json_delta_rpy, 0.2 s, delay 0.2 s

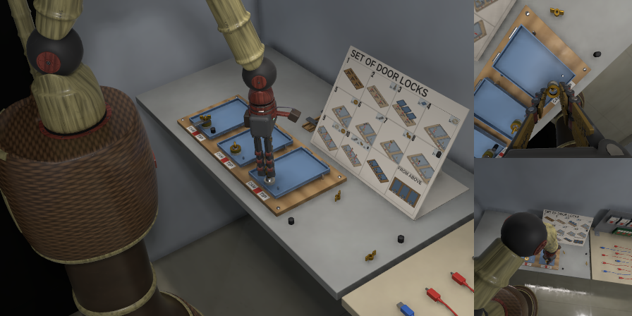R 476 -155 902, 0 1 -100, -53 -85 -1, 29. Base. Camera 86 -1444 1959, 19 77 -61, 95 -31 -10

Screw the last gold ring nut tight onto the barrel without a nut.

{"arm": {"position": {"x": -0.7, "y": 0.3, "z": 0.0}, "grip": 0.00}}
